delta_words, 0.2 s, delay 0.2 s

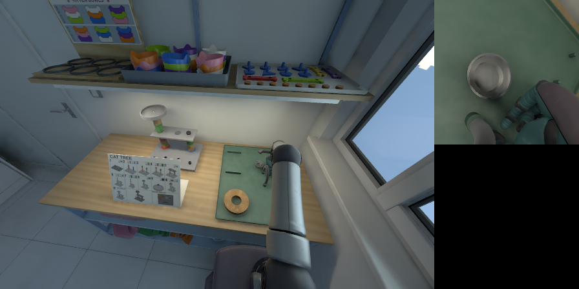R 365 835 615, 3 88 -47, 7 47 88, 7, tips 14 31 125, 16 61 125, 6 44 74, -10 40 66, -21 39 60. Base. Camera 862, 0 69 73, 100 0 0

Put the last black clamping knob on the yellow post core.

R right 3 down 1 away 21 tipaway 3 cw 1 tipleft 2 close 3t502503499i500501500m500500500l500500500
